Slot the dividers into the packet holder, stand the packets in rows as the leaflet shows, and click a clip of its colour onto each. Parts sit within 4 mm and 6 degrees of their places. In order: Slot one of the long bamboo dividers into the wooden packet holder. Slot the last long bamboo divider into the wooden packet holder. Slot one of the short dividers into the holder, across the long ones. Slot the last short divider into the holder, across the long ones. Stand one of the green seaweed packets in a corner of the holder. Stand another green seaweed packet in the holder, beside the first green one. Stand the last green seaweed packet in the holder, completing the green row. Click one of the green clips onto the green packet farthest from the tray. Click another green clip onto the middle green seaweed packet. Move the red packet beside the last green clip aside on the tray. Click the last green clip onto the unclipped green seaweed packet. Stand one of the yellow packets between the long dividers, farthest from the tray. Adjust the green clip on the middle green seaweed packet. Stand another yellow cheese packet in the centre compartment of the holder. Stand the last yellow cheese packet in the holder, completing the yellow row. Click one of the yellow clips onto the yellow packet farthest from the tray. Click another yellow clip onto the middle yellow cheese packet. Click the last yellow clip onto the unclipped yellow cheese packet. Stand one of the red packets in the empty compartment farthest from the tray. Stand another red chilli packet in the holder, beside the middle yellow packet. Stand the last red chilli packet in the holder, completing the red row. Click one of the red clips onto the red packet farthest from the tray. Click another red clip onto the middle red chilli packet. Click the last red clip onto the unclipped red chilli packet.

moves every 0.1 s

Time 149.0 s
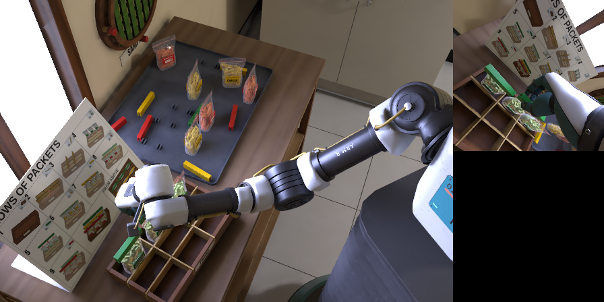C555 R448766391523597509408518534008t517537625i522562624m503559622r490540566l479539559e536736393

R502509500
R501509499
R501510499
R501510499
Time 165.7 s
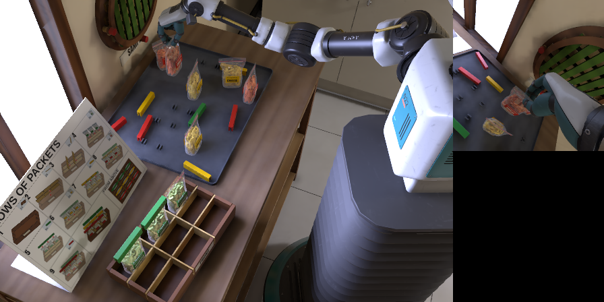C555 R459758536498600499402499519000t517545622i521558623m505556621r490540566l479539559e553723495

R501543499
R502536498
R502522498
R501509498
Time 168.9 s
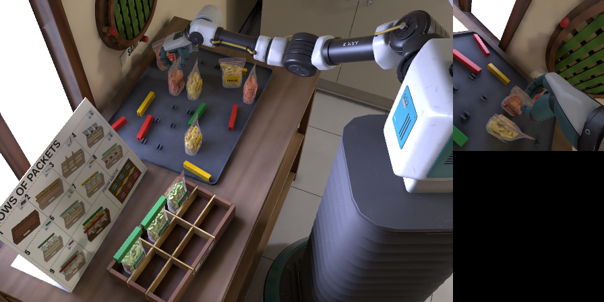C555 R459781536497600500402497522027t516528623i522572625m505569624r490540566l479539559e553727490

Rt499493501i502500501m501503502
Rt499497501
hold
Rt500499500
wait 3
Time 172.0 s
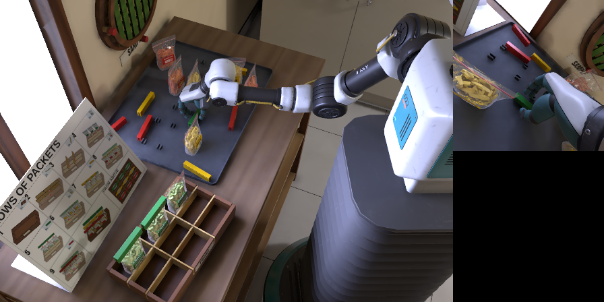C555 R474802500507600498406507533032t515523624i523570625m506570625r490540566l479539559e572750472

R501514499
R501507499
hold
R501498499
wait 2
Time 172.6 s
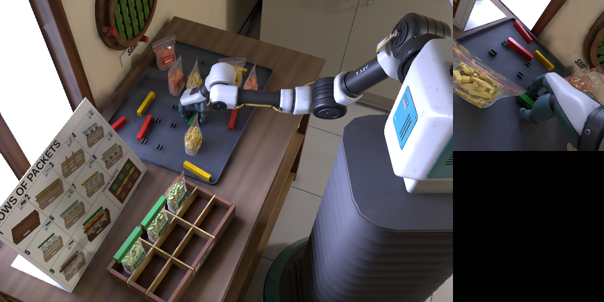C555 R475805500507600498406507533032t515523624i523570625m506570625r490540566l479539559e571750471

Rt501513500i498494500m498493501
Rt502517499i498488497m498488496
Rt502518498i499488497m499488495
Rt502516496i499488496m500488494
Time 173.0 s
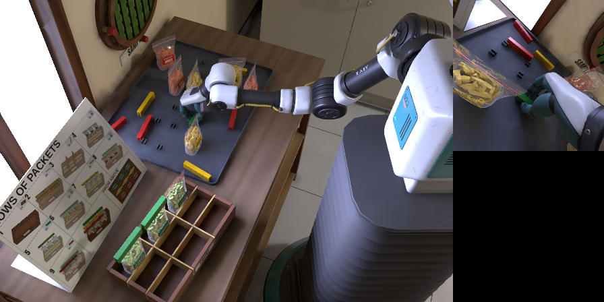C555 R475805500507600498406507533010t517536624i522562624m504560622r490540566l479539559e571750471

Rt503522493i499489496m501489495
Rt502524492i499488496m501489495
Rt501526490i500488495m501489493
Rt500527489
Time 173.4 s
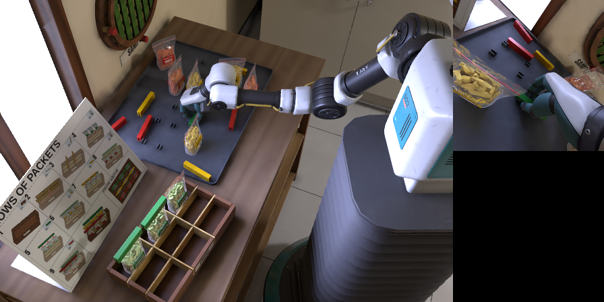C555 R475805500507600497406507533008t517537625i522561624m505558622r490540566l479539559e571750471

Ri499488495m500488493
Rt501527489
hold
hold
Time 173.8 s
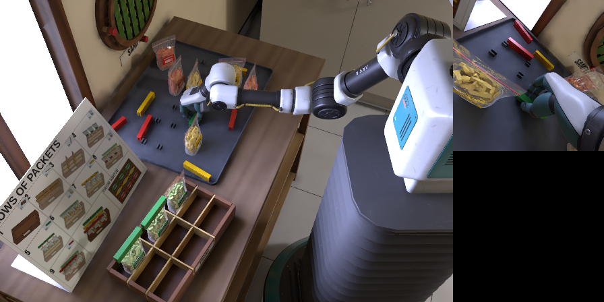C555 R475805500507600497406507533008t517537625i522561624m504559622r490540566l479539559e571750471

R500488499
R500476499
R498463497500502500500
R495456492500504499500
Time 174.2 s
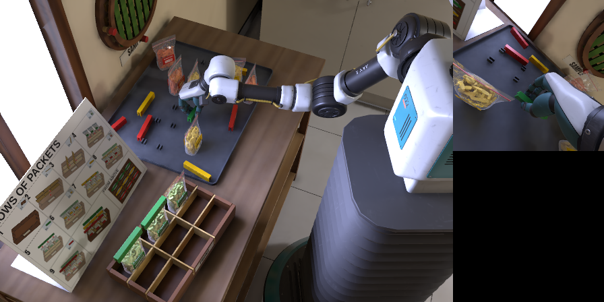C555 R474795499507600497406507535008t517537625i522561624m504559622r490540566l479539559e572750472

R487453483500507499500
R480454474499511498500
R474459468499514497500
R472461465499516497500
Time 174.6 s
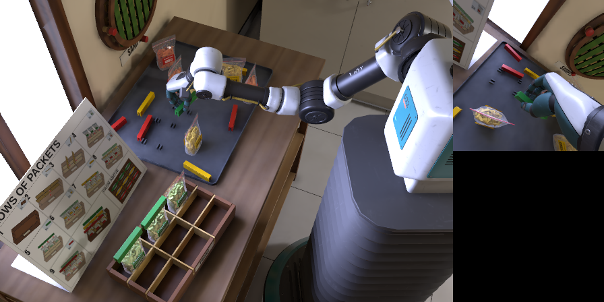C555 R465778489509599495413510549008t517537625i522561624m504559622r490540566l479539559e561746464

R473465466499516497500
R475468469499514497500
R480473474499512498500
R485478480499509499500
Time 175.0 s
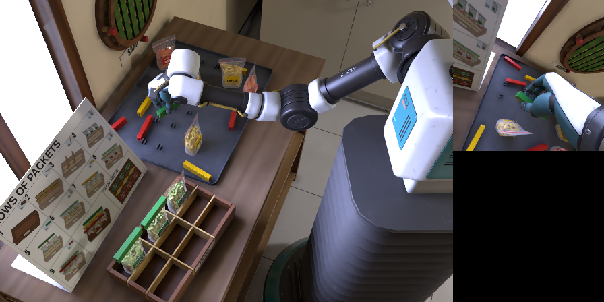C555 R456767478511599492424514563008t517537625i522561624m504559622r490540566l479539559e547737452

R493487488499505499500
R498494495
R501499499500500500500
hold
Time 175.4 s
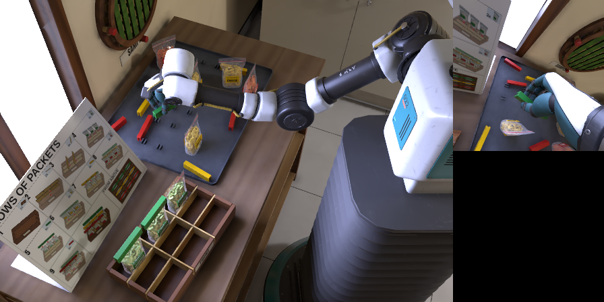C555 R454765475511599490427515566008t517537625i522561624m504559622r490540566l479539559e544734450

hold
hold
B499500501
B495503510
B487508526
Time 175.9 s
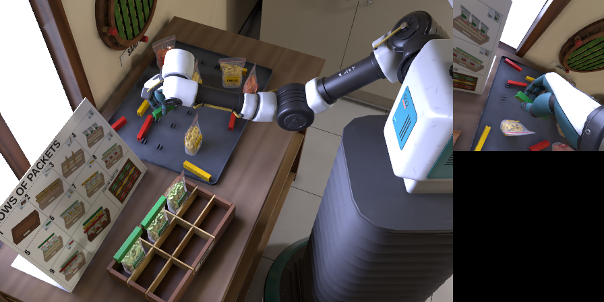C555 R454765474511599490426515566008t517537625i522561624m504559622r490540566l479539559e544734449

B477513544
B469517558
R505495496 B466519564
B466519565
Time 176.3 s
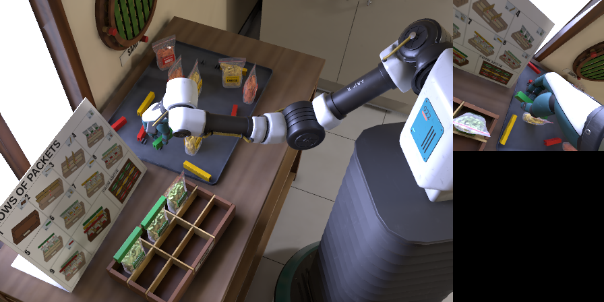C555 R457764443512599492417515554008t517537625i522561624m504559622r490540566l479539559e550734433

B470517558
B476514546
B485508529
hold
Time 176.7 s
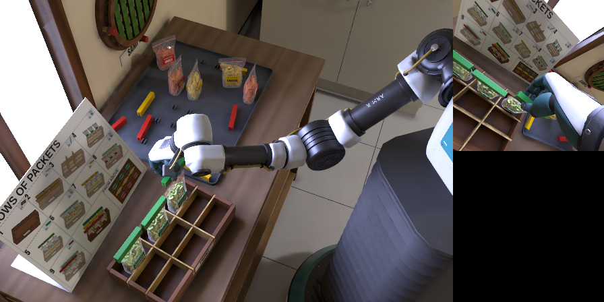C555 R464764417513599494410514542008t517537625i522561624m504559622r490540566l479539559e556733419

hold
hold
hold
hold
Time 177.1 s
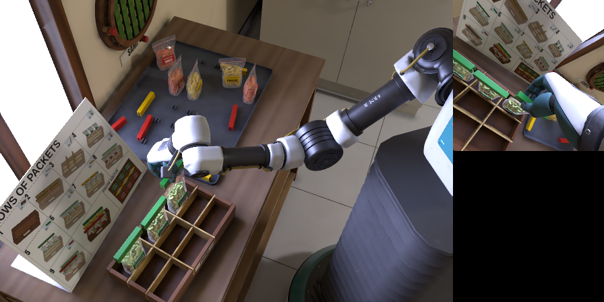C555 R462765418514599494410515542008t517537625i522561624m504559622r490540566l479539559e556734419

hold
hold
hold
hold
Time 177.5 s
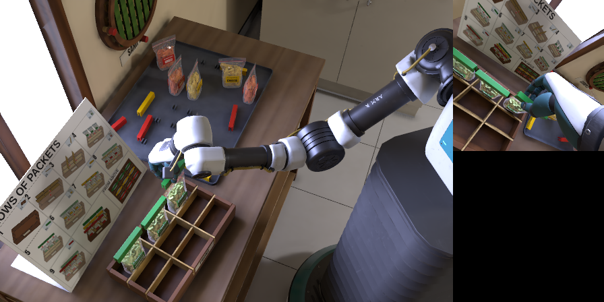C555 R463764417513599494410515542008t517537625i522561624m504559622r490540566l479539559e556734419

hold
R500503497499499501500
R500508495497498501500
R501511496
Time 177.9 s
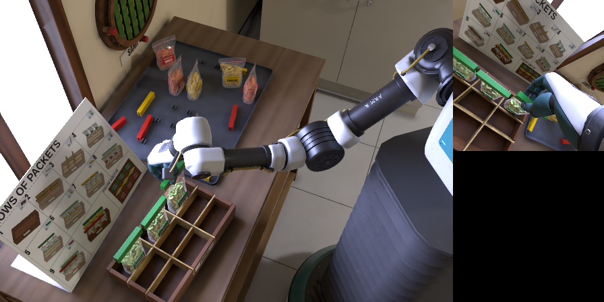C555 R463766416513599492410515540008t517537625i522561624m504559622r490540566l479539559e557734419

R501509499
R501509499
R501509499500500501500
R502510499
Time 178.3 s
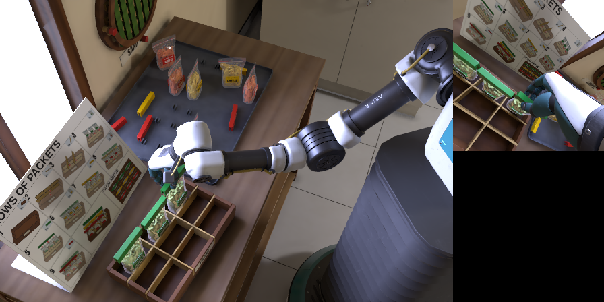C555 R463770416513599492410515540008t517537625i522561624m504559622r490540566l479539559e557735420

R502509499
hold
R501500500
hold
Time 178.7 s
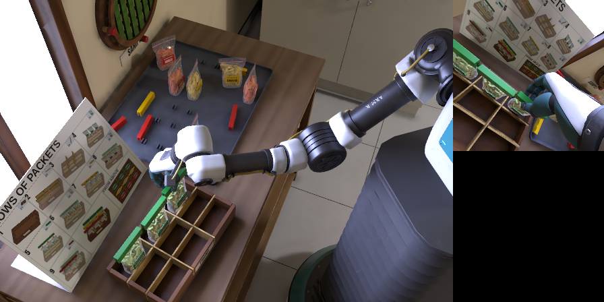C555 R463774416512599491409515540008t517537625i522561624m504559622r490540566l479539559e558736420

hold
Rt500514496i499494498m500494497
Rt499500500i500499500m500499500
Rt500498500i500502500m500502500
R502499499t500496499i500504500m500504500
Rt500486499i500511501m500512501
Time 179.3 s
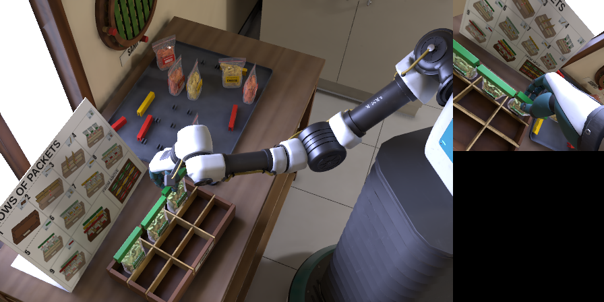C555 R463774416512599491409515540013t517534625i522563624m504561622r490540566l479539559e558736420

Rt499486499i501512502m501513503
R504497503502500502500t498491500i501507501m502507503
R507497507503500503500t499498500i501499501m502500502
R509497509504501504500t499501500m502498501
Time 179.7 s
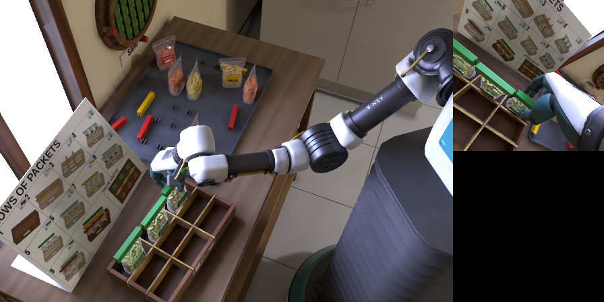C555 R464774418510599494409512540035t516522625i523573625m505571625r490540566l479539559e560738421

R508497509503501504500i501497500m501499500
R506498505502500503500
hold
hold
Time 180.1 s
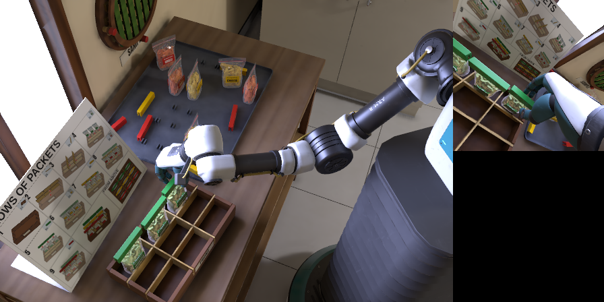C555 R466774420506600497409507541032t515523624i524570625m506570625r490540566l479539559e563741422

hold
hold
hold
R501497499i500501500
hold
